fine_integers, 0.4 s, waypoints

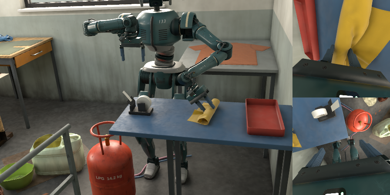R 414 -32 268, 0 0 -100, 0 -100 0, 110. L 489 406 31, 9 64 -76, -9 -76 -65, 42. Base. Camera 1978 623 769, -86 -33 -40, -33 94 -7
41433,-3220,26771,-31405,1,-29,11000,48880,40553,3130,-24371,1463,-668,4197,0,0,0

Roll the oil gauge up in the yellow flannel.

41545,-3122,26733,-31415,6,-11,11000,48595,39716,4377,-24414,1470,-620,7198,20,6,-3
